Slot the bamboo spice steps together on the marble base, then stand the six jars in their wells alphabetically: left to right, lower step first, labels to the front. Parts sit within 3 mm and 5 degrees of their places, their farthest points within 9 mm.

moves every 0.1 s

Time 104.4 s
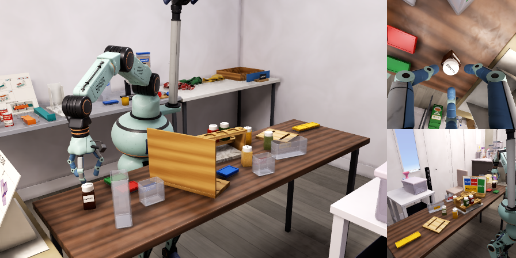C518 R402636535500600500419500441057t500464646i532518646m468518646e422543614

hold
hold
R501506500
R501512500t500504500i496498500m504498500
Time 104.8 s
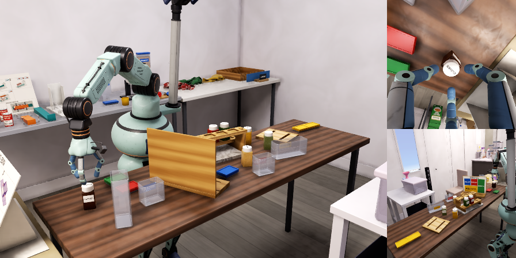C518 R402637535500600500419500441057t500464646i532518646m468518646e422543614

R501517500
R501518500t500504500i496498500
R501515500t500503499i496497499m504498499
R500511500t500499500i500499500m500501500
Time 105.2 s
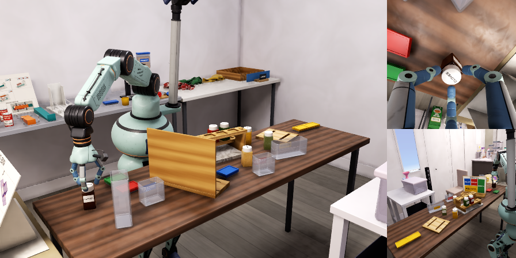C518 R402644535500600500419500441047t500468646i527516646m473516646e422547613

R500506500t500504499i494496498m506497498
Rt500498501i501501501m499501501
Rt500503499i496498499m504497499
Rt500503501i498499501m501499501
Rt500510501m507496501
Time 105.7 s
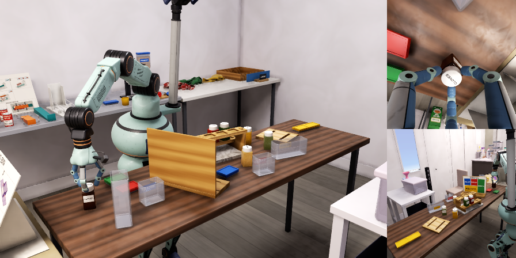C518 R402645535500600500419500441041t500470646i524514646m475514646e422547612

Rt500508501i497499501m502499501
Rt500505500i496498500m504498500
Rt500504498i495497498m504497498
Rt500509496i489493495m512492495
Rt500511495i486492494m515491493
Ri487492494
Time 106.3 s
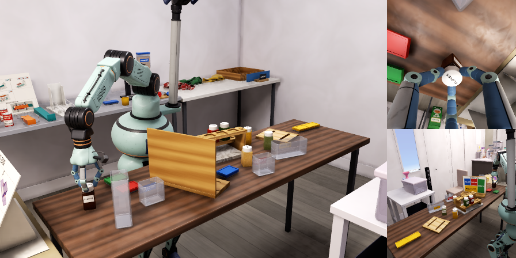C518 R402645535500600500419500441034t500476646i522513646m478513646e422547612

hold
Rm513492494
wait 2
R501492503
R502484508
R507480522500496500500
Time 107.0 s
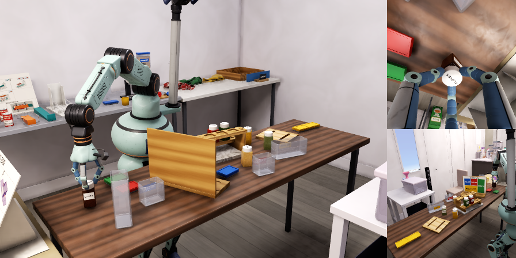C518 R403642537500600500419500441034t500476646i522513646m478513646e422544614

R511480537501490500500t500511496i486492494m514491494
R514481547501481500500t500513495i484491493m516490493
R516483551501473500500t500514494i482490491m518489491
R516485552501469500500t500515494
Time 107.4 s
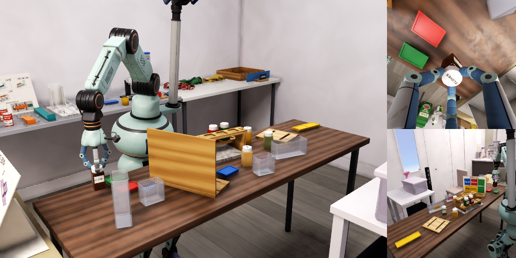C518 R408634556499600500438500422034t500476646i522513646m478513646e427524626

R516486551501467500500
R517487550501467500500m519489490
R519487551501466500500
R521487550501467500500
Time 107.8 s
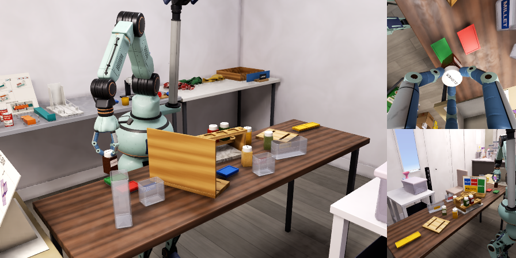C518 R414628578499600499483499401034t500476646i522513646m478513646e433509642

R523487548501467500500
R525487546501467500500
R528486544501467500500
R531486543501466500500
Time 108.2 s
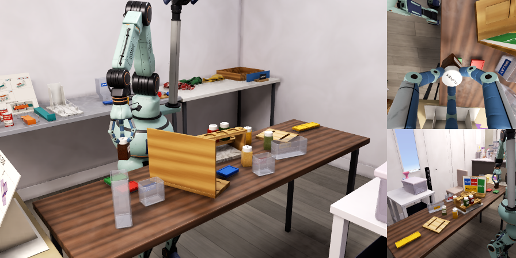C518 R425622599499600499532499405034t500476646i522513646m478513646e439499661

R533486541501467500500
R536486539501467500500
R538486537501467500500
R541486535501466500500
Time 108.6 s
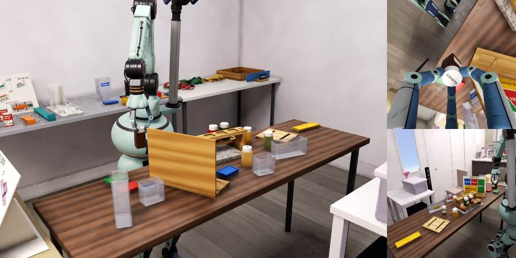C518 R440616617499600498574499433034t500476646i522513646m478513646e443493680

R542486532501467500500
R544486530501467499500
R546486528501467499500
R548486526501467499500
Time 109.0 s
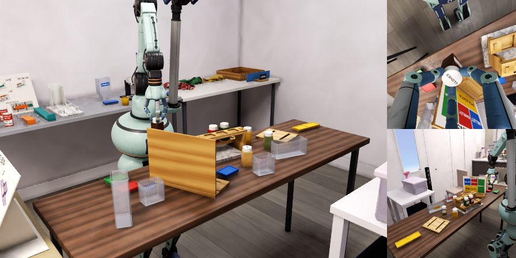C518 R458611631499600498597500476034t500476646i522513646m478513646e441491696

R550487524501467500500
R551488522501467500500
R551489520501467499500
R552494519501467499500
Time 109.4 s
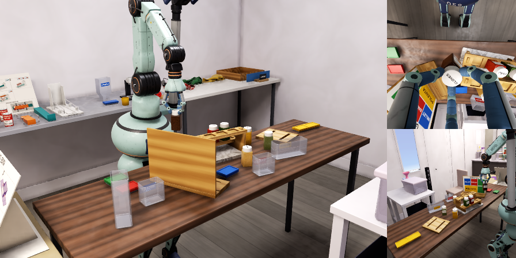C518 R478606642499600498597501526034t500476646i522513646m478513646e435491697

R553501520501467499500
R551513519501467499500
R546525516501469499500
R533537512501477499500
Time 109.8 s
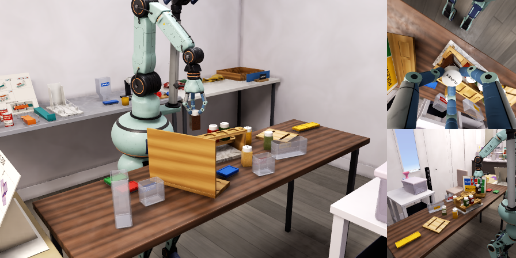C518 R499611650500600499573501568034t500476646i522513646m478513646e444492687

R522544507501485499500
R511537503500492499500
R505526501
R501512500
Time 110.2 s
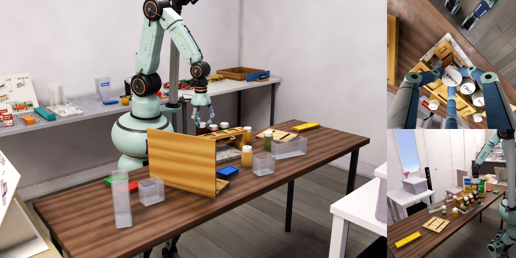C518 R504626653500600499562500578034t500476646i522513646m478513646e457496679

R500504500
hold
hold
hold
R500501499501500500500
